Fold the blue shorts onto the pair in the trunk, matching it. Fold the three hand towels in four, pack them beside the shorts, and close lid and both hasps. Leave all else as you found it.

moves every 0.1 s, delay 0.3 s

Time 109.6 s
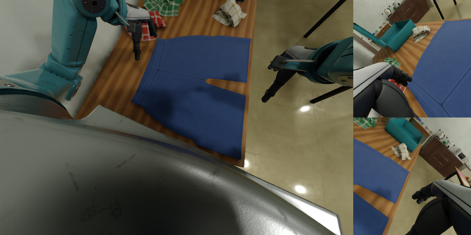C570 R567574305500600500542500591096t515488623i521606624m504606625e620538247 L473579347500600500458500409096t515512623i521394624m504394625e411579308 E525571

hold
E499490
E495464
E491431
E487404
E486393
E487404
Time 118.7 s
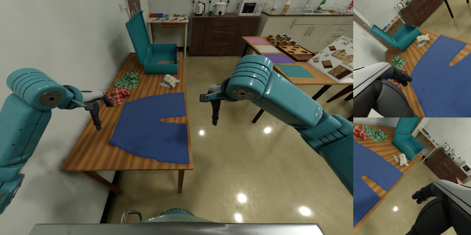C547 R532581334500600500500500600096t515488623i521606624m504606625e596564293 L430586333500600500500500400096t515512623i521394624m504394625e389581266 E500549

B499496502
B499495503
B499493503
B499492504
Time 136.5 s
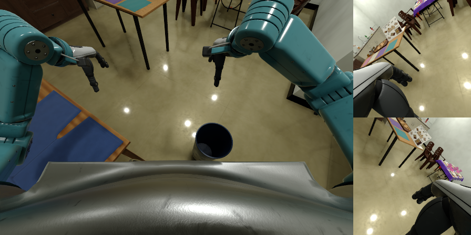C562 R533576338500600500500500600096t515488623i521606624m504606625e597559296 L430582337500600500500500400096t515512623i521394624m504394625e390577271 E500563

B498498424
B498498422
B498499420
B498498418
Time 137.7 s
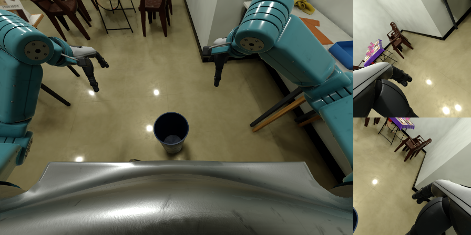C562 R533576338500600500500500600096t515488623i521606624m504606625e597559296 L430582337500600500500500400096t515512623i521394624m504394625e390577271 E500563

B498498421
B498498424
B498498428
B498499432
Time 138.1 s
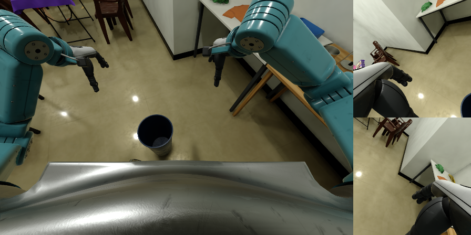C562 R533576338500600500500500600096t515488623i521606624m504606625e597559296 L430582337500600500500500400096t515512623i521394624m504394625e390577271 E500563

B498499435
B498499439
B499499444
B499499449
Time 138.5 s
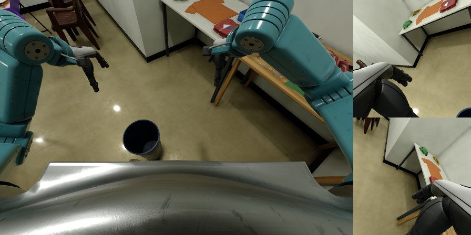C562 R533576338500600500500500600096t515488623i521606624m504606625e597559296 L430582337500600500500500400096t515512623i521394624m504394625e389577271 E500563

B499499454
B499499460
B499499466
B499499472
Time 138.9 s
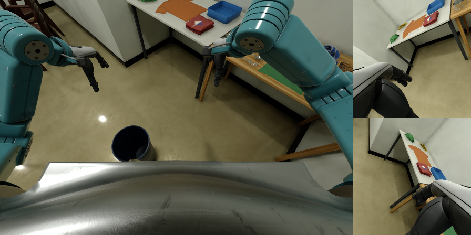C562 R533576338500600500500500600096t515488623i521606624m504606625e597559296 L430582337500600500500500400096t515512623i521394624m504394625e389577271 E500563

B499499477
B500500483
B500500490
hold
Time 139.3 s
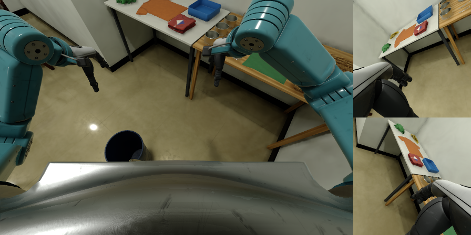C562 R533576338500600500500500600096t515488623i521606624m504606625e597559296 L430582337500600500500500400096t515512623i521394624m504394625e389577271 E500563

hold
hold
hold
hold
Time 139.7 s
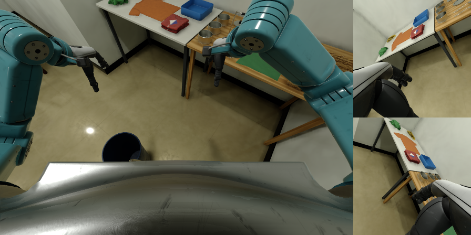C562 R533576338500600500500500600096t515488623i521606624m504606625e597559296 L430582337500600500500500400096t515512623i521394624m504394625e390577271 E500563

B502499501
B507497504
B514493509
B522490514
B529486518
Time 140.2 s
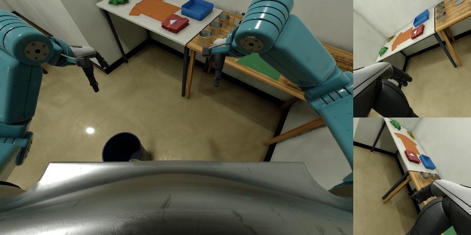C562 R533576338500600500500500600096t515488623i521606624m504606625e597559297 L430582337500600500500500400096t515512623i521394624m504394625e390577271 E500563

B536483522
B543481527
B548479530
B553476533
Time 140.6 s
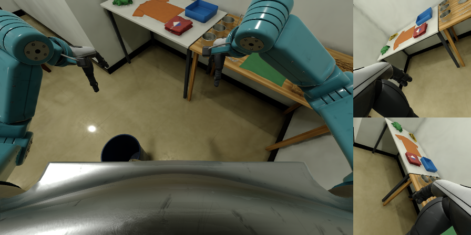C562 R533576338500600500500500600096t515488623i521606624m504606625e597559297 L430582337500600500500500400096t515512623i521394624m504394625e390577271 E500563

B557474535
B560474538
B562473539
B564472540
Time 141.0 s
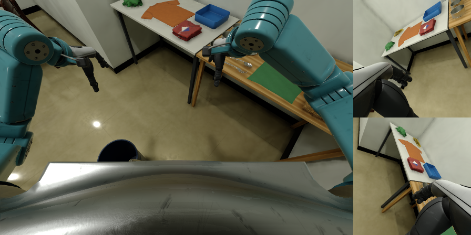C562 R533576338500600500500500600096t515488623i521606624m504606625e597559297 L430582337500600500500500400096t515512623i521394624m504394625e390577271 E500563

B564472540
B564472540
B562472539
B560473537
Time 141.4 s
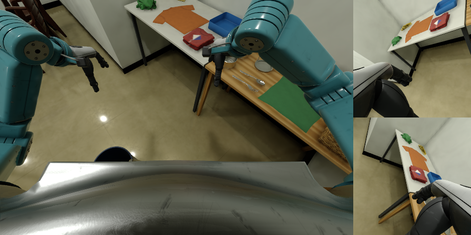C562 R533576338500600500500500600096t515488623i521606624m504606625e597559297 L430582337500600500500500400096t515512623i521394624m504394625e390577271 E500563

B557475535
B553477533
B548479531
B542481527
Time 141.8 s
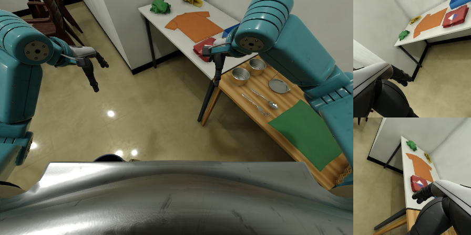C562 R533576338500600500500500600096t515488623i521606624m504606625e597559296 L430582337500600500500500400096t515512623i521394624m504394625e389577270 E500563

B536483523
B530486518
B523489514
B515493510
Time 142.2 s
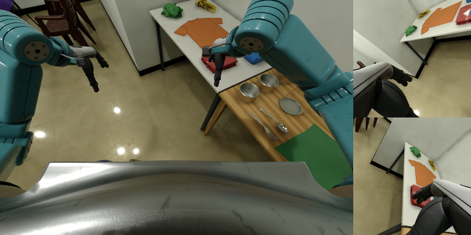C562 R533577338500600500500500600096t515488623i521606624m504606625e597559296 L430582337500600500500500400096t515512623i521394624m504394625e389577270 E500563

B507496505
B504499503
B509499508
B518498517
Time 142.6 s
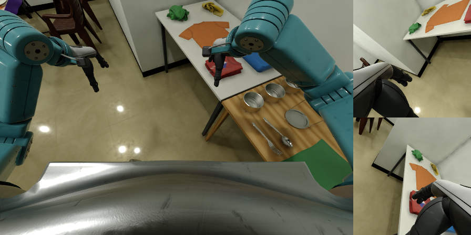C562 R533577338500600500500500600096t515488623i521606624m504606625e597559296 L430582337500600500500500400096t515512623i521394624m504394625e389577270 E500563

B528496526
B537495534
B545494541
B552494547
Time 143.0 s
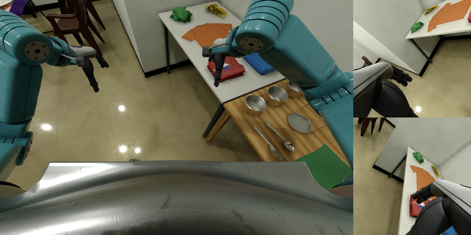C562 R533576338500600500500500600096t515488623i521606624m504606625e597560297 L430582337500600500500500400096t515512623i521394624m504394625e390577271 E500563

B557494552
B562493556
B565493560
B568493562
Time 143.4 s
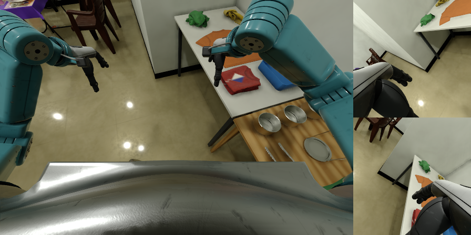C562 R533576338500600500500500600096t515488623i521606624m504606625e597559297 L430582337500600500500500400096t515512623i521394624m504394625e389577271 E500563

B569494563
B569494563
B567494562
B564493560
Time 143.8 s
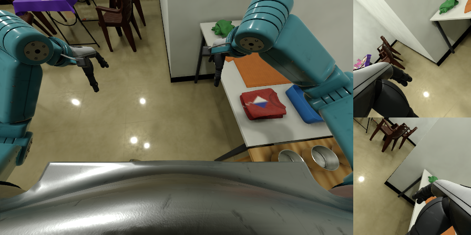C562 R533576338500600500500500600096t515488623i521606624m504606625e597559297 L430582337500600500500500400096t515512623i521394624m504394625e389577271 E500563

B560494556
B555494551
B549495545
B542495539
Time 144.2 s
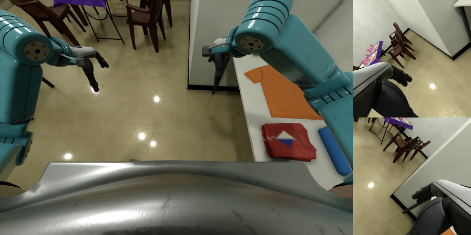C562 R533576338500600500500500600096t515488623i521606624m504606625e597559296 L430582337500600500500500400096t515512623i521394624m504394625e389577270 E500563

B534496532
B526496524
B517497516
B508499507
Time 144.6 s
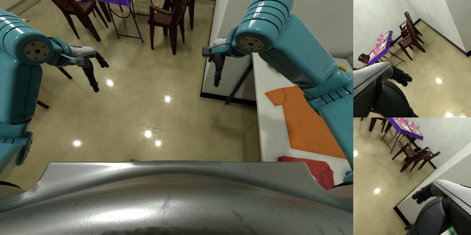C562 R533577338500600500500500600096t515488623i521606624m504606625e597559296 L430582337500600500500500400096t515512623i521394624m504394625e389577270 E500563

B504500504
B508500507
B517500515
B526501522
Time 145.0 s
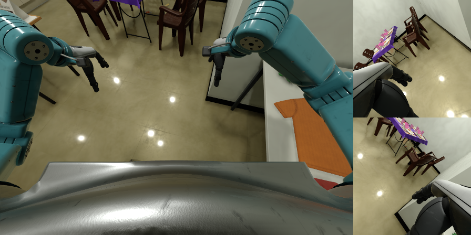C562 R533577338500600500500500600096t515488623i521606624m504606625e597559296 L430582337500600500500500400096t515512623i521394624m504394625e389577270 E500563

B533501528
B539501534
B546502540
B552503545
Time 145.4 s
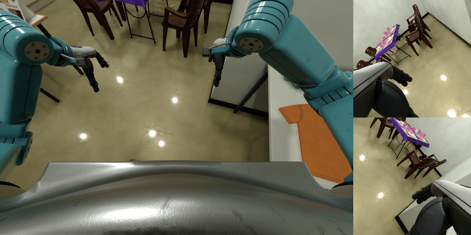C562 R533576338500600500500500600096t515488623i521606624m504606625e597559297 L430582337500600500500500400096t515512623i521394624m504394625e389577271 E500563

B557503549
B560504553
B564504557
B567504559
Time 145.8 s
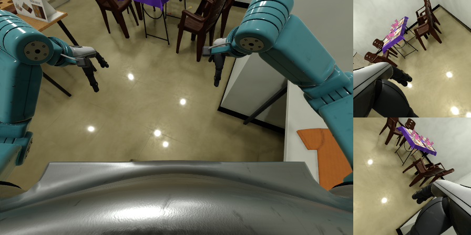C562 R533576338500600500500500600096t515488623i521606624m504606625e597559297 L430582337500600500500500400096t515512623i521394624m504394625e389577271 E500563

B570505561
B571505562
B571505562
B570505562
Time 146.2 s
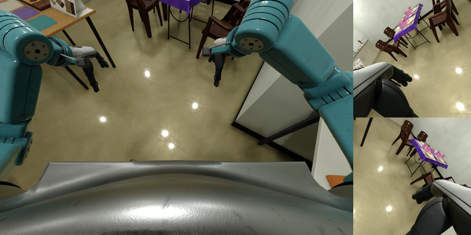C562 R533576338500600500500500600096t515488623i521606624m504606625e597559297 L430582337500600500500500400096t515512623i521394624m504394625e389577271 E500563

B569505561
B567504559
B564504556
B560504553
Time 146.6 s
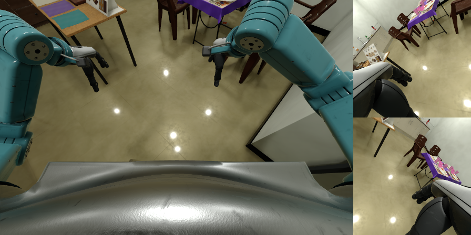C562 R533576338500600500500500600096t515488623i521606624m504606625e597559296 L430582337500600500500500400096t515512623i521394624m504394625e389577271 E500563

B555503549
B550502544
B544502539
B538502533
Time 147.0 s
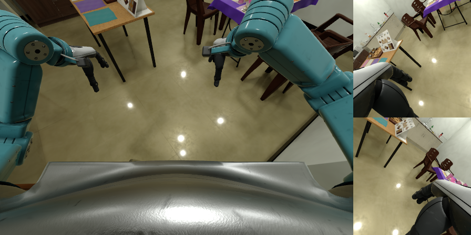C562 R533577338500600500500500600096t515488623i521606624m504606625e597559296 L430582337500600500500500400096t515512623i521394624m504394625e389577270 E500563

B531501527
B524500521
B517500514
B509500508
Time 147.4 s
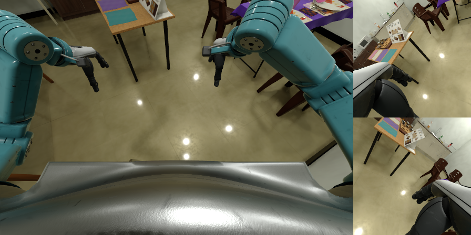C562 R533577338500600500500500600096t515488623i521606624m504606625e597559296 L430582337500600500500500400096t515512623i521394624m504394625e389577270 E500563

B504500503
B505501504
B511502509
B519504515
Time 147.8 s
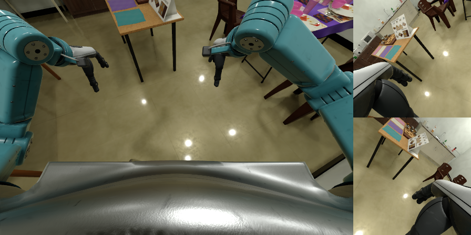C562 R533577338500600500500500600096t515488623i521606624m504606625e597559296 L430582337500600500500500400096t515512623i521394624m504394625e389577270 E500563

B526505520
B532506524
B537507529
B543508533
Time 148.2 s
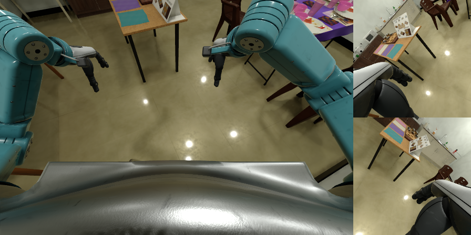C562 R533576338500600500500500600096t515488623i521606624m504606625e597559297 L430582337500600500500500400096t515512623i521394624m504394625e389577271 E500563

B548509537
B552511540
B556512543
B560512546
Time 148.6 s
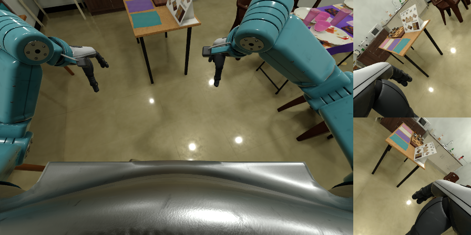C562 R533576338500600500500500600096t515488623i521606624m504606625e597559297 L430582337500600500500500400096t515512623i521394624m504394625e389577271 E500563

B563513549
B565514552
B568515553
B570515554
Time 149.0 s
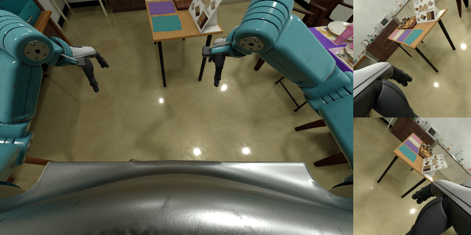C562 R533576338500600500500500600096t515488623i521606624m504606625e597559297 L430582337500600500500500400096t515512623i521394624m504394625e389577271 E500563

B571516555
B571516556
B570516556
B570515555
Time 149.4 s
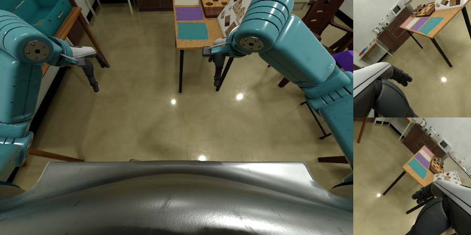C562 R533576338500600500500500600096t515488623i521606624m504606625e597559297 L430582337500600500500500400096t515512623i521394624m504394625e389577271 E500563

B569515554
B567514552
B564514550
B562513548
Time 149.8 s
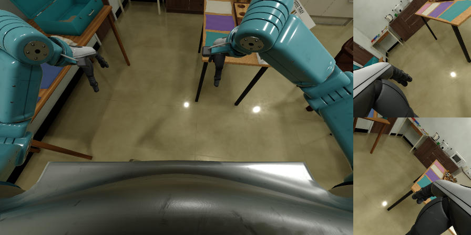C562 R533576338500600500500500600096t515488623i521606624m504606625e597559297 L430582337500600500500500400096t515512623i521394624m504394625e389577271 E500563

B558512546
B554511542
B550510539
B545509535
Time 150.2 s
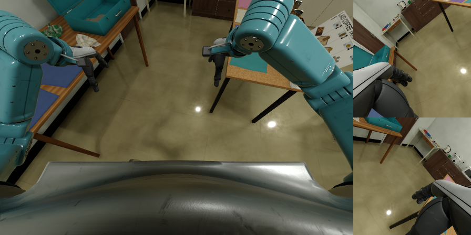C562 R533576338500600500500500600096t515488623i521606624m504606625e597559296 L430582337500600500500500400096t515512623i521394624m504394625e389577271 E500563

B540508531
B535507527
B529505522
B522504517
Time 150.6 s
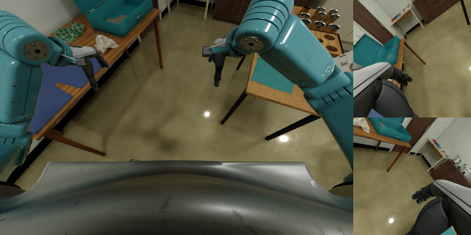C562 R533576338500600500500500600096t515488623i521606624m504606625e597559296 L430582337500600500500500400096t515512623i521394624m504394625e390577270 E500563

B516503512
B510502508
hold
B504499502
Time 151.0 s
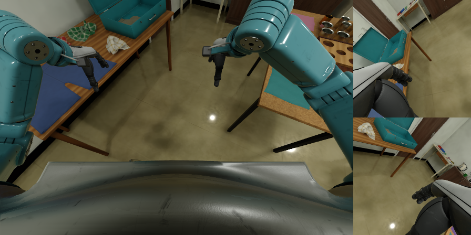C562 R533577338500600500500500600096t515488623i521606624m504606625e597559296 L430582337500600500500500400096t515512623i521394624m504394625e390577270 E500563

B509497504
B517496507
B524495509
B530494511
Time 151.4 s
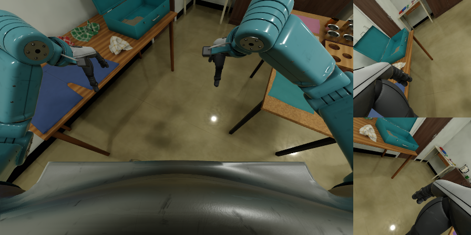C562 R533576338500600500500500600096t515488623i521606624m504606625e597559297 L430582337500600500500500400096t515512623i521394624m504394625e390577271 E500563

B536493514
B541492517
B546491519
B551490520
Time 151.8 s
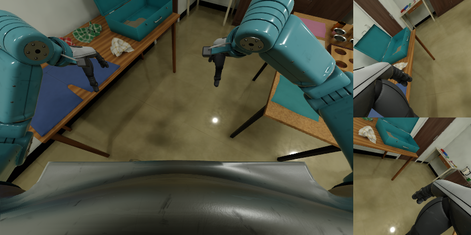C562 R533576338500600500500500600096t515488623i521606624m504606625e597559297 L430582337500600500500500400096t515512623i521394624m504394625e390577271 E500563

B556489522
B560489524
B563488525
B566487526
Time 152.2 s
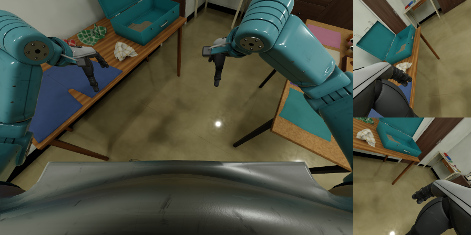C562 R533576338500600500500500600096t515488623i521606624m504606625e597559297 L430582337500600500500500400096t515512623i521394624m504394625e389577271 E500563

B568487527
B570487528
B571487529
B571487529
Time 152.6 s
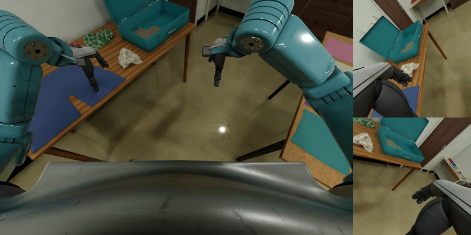C562 R533576338500600500500500600096t515488623i521606624m504606625e597559297 L430582337500600500500500400096t515512623i521394624m504394625e390577271 E500563

B571487529
B570487528
B569487527
B567487527
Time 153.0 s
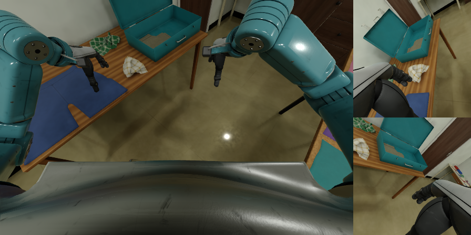C562 R533576338500600500500500600096t515488623i521606624m504606625e597559296 L430582337500600500500500400096t515512623i521394624m504394625e389577270 E500563

B565487526
B561488525
B557489523
B553490521
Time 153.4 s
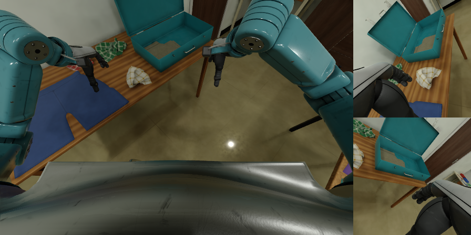C562 R533576338500600500500500600096t515488623i521606624m504606625e597559296 L430582337500600500500500400096t515512623i521394624m504394625e389577270 E500563

B549490519
B544491517
B538492515
B532494513
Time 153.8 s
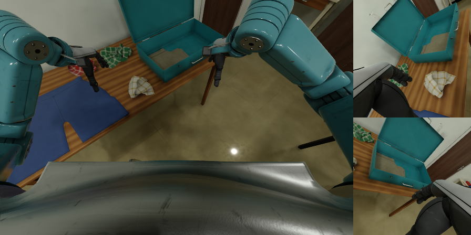C562 R533576338500600500500500600096t515488623i521606624m504606625e597559296 L430582337500600500500500400096t515512623i521394624m504394625e389577270 E500563

B526495511
B520496508
B513497505
B506499503
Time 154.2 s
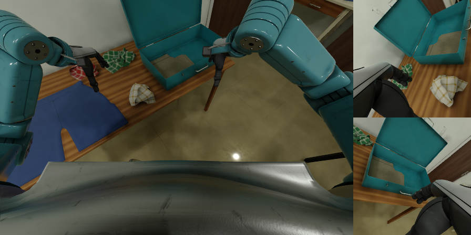C562 R533577338500600500500500600096t515488623i521606624m504606625e597559296 L430582337500600500500500400096t515512623i521394624m504394625e389577270 E500563

hold
hold
hold
hold
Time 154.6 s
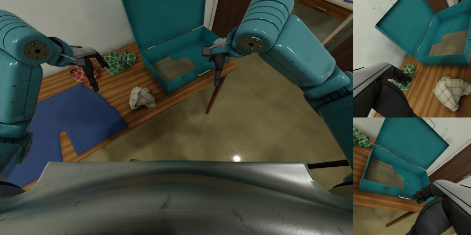C562 R533577338500600500500500600096t515488623i521606624m504606625e597559296 L430582337500600500500500400096t515512623i521394624m504394625e389577270 E500563

hold
hold
hold
B501502505
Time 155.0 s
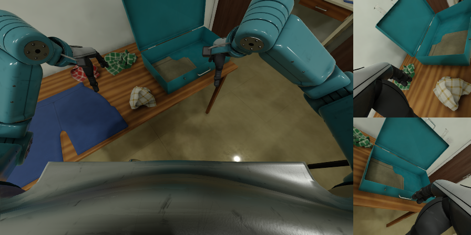C562 R533576338500600500500500600096t515488623i521606624m504606625e597559296 L430582337500600500500500400096t515512623i521394624m504394625e389577271 E500563

B503505512
B506509521
B509513529
B511517537
B512520545
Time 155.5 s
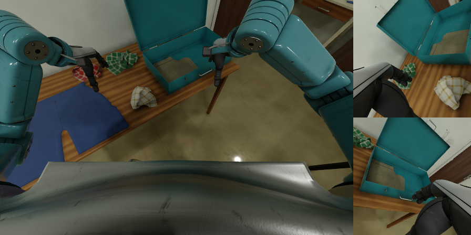C562 R533576338500600500500500600096t515488623i521606624m504606625e596559297 L430582337500600500500500400096t515512623i521394624m504394625e389577271 E500563

B514523552
B516526557
B517529563
B518531568
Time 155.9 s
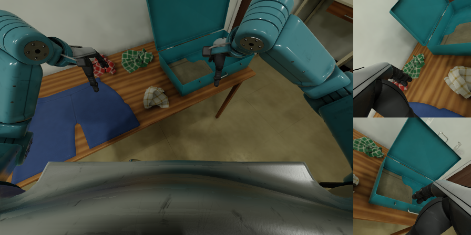C562 R533576338500600500500500600096t515488623i521606624m504606625e597559296 L430582337500600500500500400096t515512623i521394624m504394625e389577270 E500563

B519533573
B520534576
B521535579
B521537581
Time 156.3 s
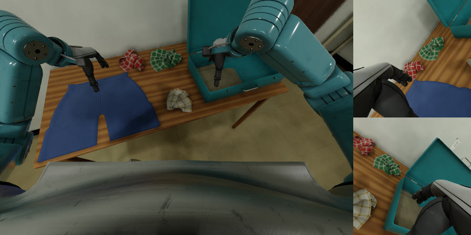C562 R533576338500600500500500600096t515488623i521606624m504606625e597559296 L430582337500600500500500400096t515512623i521394624m504394625e389577270 E500563

B521538583
B522537583
B522537582
B521536580
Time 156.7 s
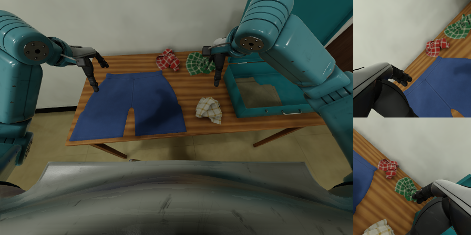C562 R533577338500600500500500600096t515488623i521606624m504606625e597559296 L430582337500600500500500400096t515512623i521394624m504394625e389577270 E500563

B520535577
B519534574
B519532571
B518529566
